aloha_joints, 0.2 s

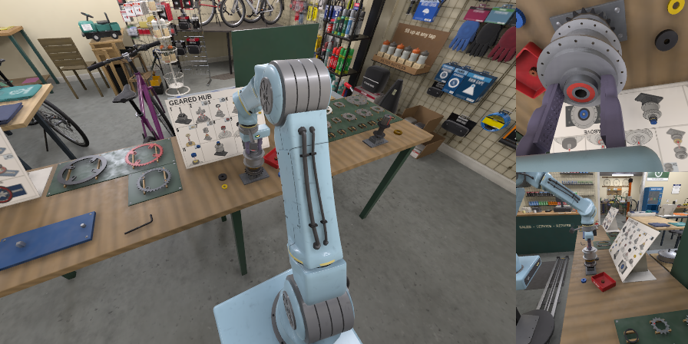R joints 10 30 4 94 -20 66 -24, 581 -66 156, 0 1 -100, 0 100 1, 38. Torso joints 531. Camera 14 151 641, 65 -29 -71, -41 -91 0
[0.175, 0.520, 0.068, 1.639, -0.347, 1.157, -0.419, 0.53, 0.531]

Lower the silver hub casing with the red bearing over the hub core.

[0.174, 0.525, 0.067, 1.644, -0.344, 1.146, -0.414, 0.00, 0.531]
